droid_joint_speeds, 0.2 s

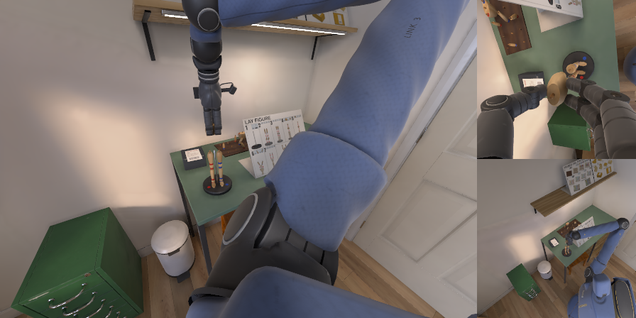R joints 33 141 -12 137 -74 28 2, 354 -610 301, 17 -30 -94, -48 81 -34, 27, tips 0 -25 176, 15 24 178, -15 24 178. Torso joints 581. Base. Head -72 32. Camera 79 -92 518, 26 -80 -53, -95 -31 0

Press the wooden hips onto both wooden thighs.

[0.00, 0.02, 0.01, -0.02, 0.00, 0.03, -0.02, 0.93, 0.000, 0.000, 0.000, 0.000, 0.000, 0.000, 0.000, 0.000, 0.000, -0.036, 0.000, 0.000, 0.00, 0.00, 0.00]
